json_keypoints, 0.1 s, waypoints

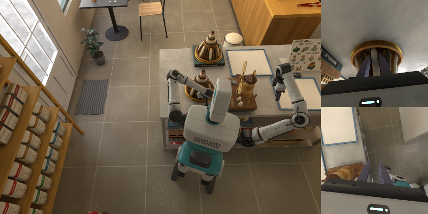R 381 -366 391, 1 -26 -97, -100 -4 0, 32. L 472 129 59, 50 19 -85, -44 90 -6, 32. Base. Camera -625 44 1565, 48 22 -85, 35 -94 -4
{"right": {"points": [379.5, -334.9, 506.6, 406.5, -364.6, 390.6, 354.7, -366.7, 390.7]}, "left": {"points": [412.8, 106.2, 160.9, 460.9, 152.1, 57.6, 483.6, 105.6, 60.6]}, "base": [0.0, 0.0, 0.000]}

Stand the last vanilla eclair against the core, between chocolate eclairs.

{"right": {"points": [379.8, -334.3, 506.4, 406.6, -364.6, 390.5, 354.9, -366.8, 390.7]}, "left": {"points": [402.2, 101.7, 177.7, 450.1, 148.1, 74.5, 473.5, 100.7, 77.7]}}
